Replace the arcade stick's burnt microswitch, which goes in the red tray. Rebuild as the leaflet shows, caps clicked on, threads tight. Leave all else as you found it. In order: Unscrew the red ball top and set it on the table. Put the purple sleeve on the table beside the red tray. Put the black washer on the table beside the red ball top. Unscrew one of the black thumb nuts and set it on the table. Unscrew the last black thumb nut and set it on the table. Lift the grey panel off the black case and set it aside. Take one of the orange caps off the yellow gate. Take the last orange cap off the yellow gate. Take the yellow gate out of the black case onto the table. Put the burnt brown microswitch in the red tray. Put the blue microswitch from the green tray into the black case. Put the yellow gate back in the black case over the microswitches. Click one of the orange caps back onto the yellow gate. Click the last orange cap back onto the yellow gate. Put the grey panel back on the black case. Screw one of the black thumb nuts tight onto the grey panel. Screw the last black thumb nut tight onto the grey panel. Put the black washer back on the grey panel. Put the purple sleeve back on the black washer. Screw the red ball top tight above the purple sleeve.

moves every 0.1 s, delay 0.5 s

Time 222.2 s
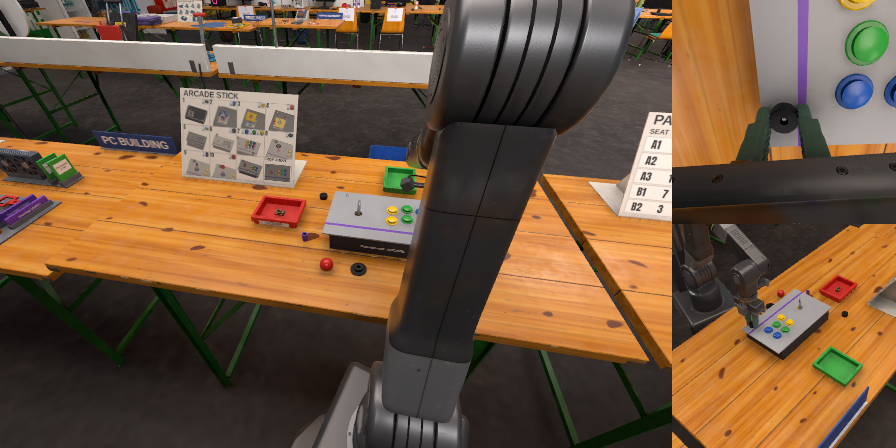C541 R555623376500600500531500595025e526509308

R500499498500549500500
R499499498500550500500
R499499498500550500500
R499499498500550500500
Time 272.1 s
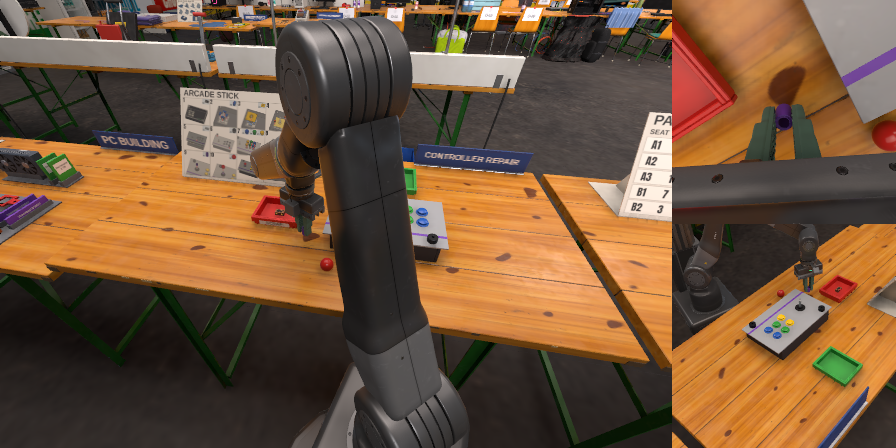C541 R474627392500600500579500439014e499515320

R546479513
R546480513
R541484511
R534491508
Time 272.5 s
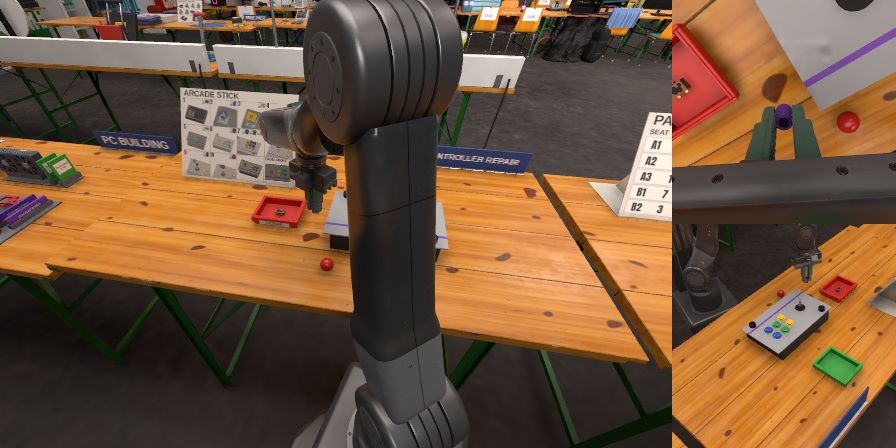C541 R486610395499600500579501439014e506512314

R522503505
R511512502
R504510500
hold
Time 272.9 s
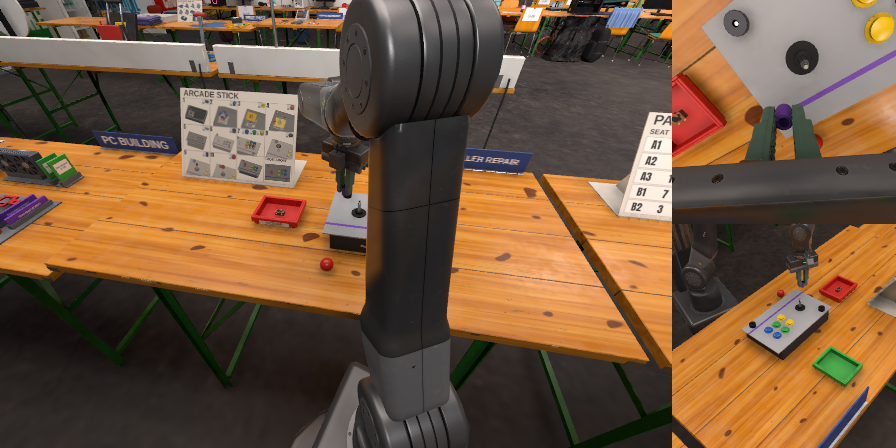C541 R505602401499600500579501439014e512511314

hold
hold
hold
hold
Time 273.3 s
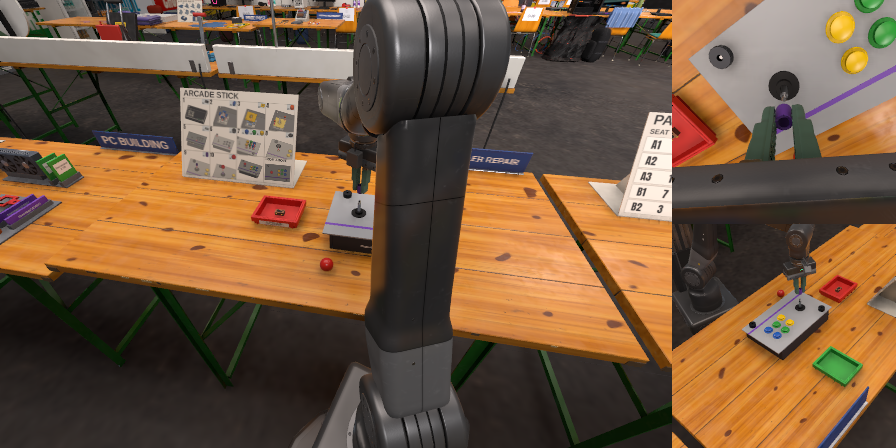C541 R511605403500600500580500439014e514512317

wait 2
R500501499
R500503499
R500505499
R501505498
R501505498
R500505499
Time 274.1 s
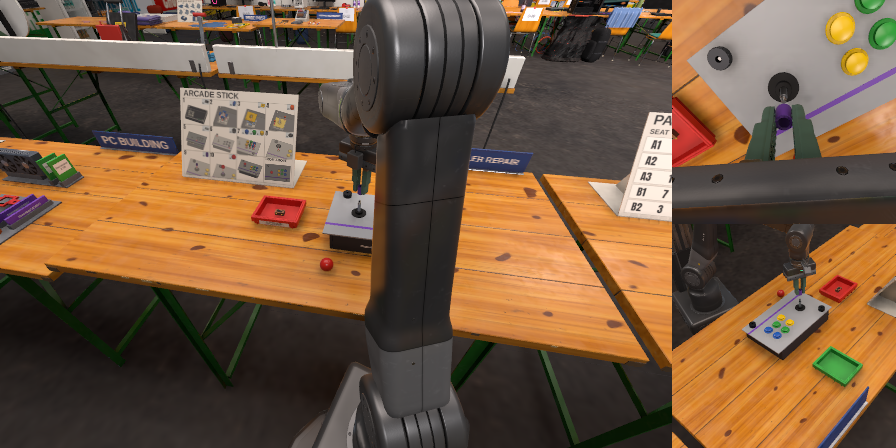C541 R511605403500600500579500439014e514512317

R500505500
R500505499
R501505499
R501505499
